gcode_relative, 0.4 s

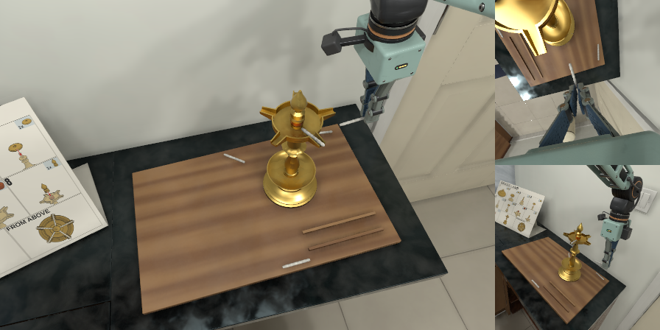R 596 -148 184, 3 -12 -99, 100 8 2, 4. Base. Camera 206 119 657, 55 -4 -83, -14 -99 -5

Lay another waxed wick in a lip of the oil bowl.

G91 G1 X-13.7 Y35.1 Z101.3 A-7.0 B-0.4 C1.0 S0.0
